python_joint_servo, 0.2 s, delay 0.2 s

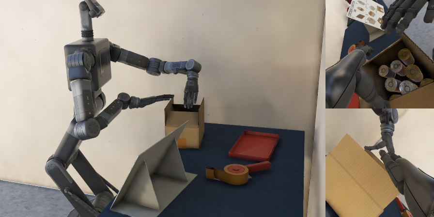R joints 9 27 -61 126 -43 -57 58, 376 -7 945, 64 14 -75, 70 30 65, 29, tips 56 104 74, 27 143 97, 5 153 102, -18 145 97, -40 123 85. L joints 64 20 -58 66 90 -78 -59, 525 54 967, 0 0 -100, 8 100 0, 96, tips 15 36 106, 21 -130 107, 4 -131 108, -13 -131 104, -31 -125 84. Torso joints 377. Base. Camera 678 -1995 1592, -14 94 -30, 99 13 -4
right.servo_j([0.164, 0.472, -1.073, 2.199, -0.749, -1.002, 1.007])
right.gripper.move(0.029)
right.move_thumb(0.056, 0.104, 0.074)
right.move_index(0.027, 0.143, 0.097)
right.move_middle(0.005, 0.153, 0.102)
right.move_ring(-0.018, 0.145, 0.097)
right.move_little(-0.040, 0.123, 0.085)
left.servo_j([1.113, 0.355, -1.017, 1.156, 1.565, -1.366, -1.029])
left.gripper.move(0.096)
left.move_thumb(0.015, 0.036, 0.106)
left.move_index(0.021, -0.130, 0.107)
left.move_middle(0.004, -0.131, 0.108)
left.move_ring(-0.013, -0.131, 0.104)
left.move_little(-0.031, -0.125, 0.084)
torso.move(0.377)
base.move(0.000, 0.000, 0.000)

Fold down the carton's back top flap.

right.servo_j([0.111, 0.456, -1.090, 2.147, -0.891, -0.962, 1.070])
right.gripper.move(0.030)
right.move_thumb(0.056, 0.104, 0.075)
right.move_index(0.027, 0.143, 0.098)
right.move_middle(0.004, 0.154, 0.101)
right.move_ring(-0.017, 0.145, 0.098)
right.move_little(-0.040, 0.122, 0.086)
left.servo_j([1.019, 0.291, -1.035, 1.035, 1.518, -1.269, -1.144])
left.move_thumb(0.014, 0.036, 0.107)
left.move_ring(-0.013, -0.131, 0.105)
